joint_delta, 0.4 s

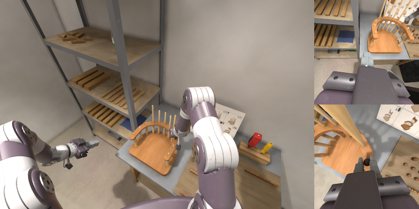R joints 7 43 22 104 2 -14 -1, 510 -247 1007, 43 -6 -90, -13 -99 0, 21. L joints 28 44 26 93 -93 -54 18, 510 224 1074, 50 -65 -57, -81 -59 -3, 0. Torso joints 893. Base. Camera 24 -17 1774, 71 -16 -69, -22 -98 0

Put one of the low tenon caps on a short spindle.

R501526504480497490502479 L500500500500500500500501 B500500500
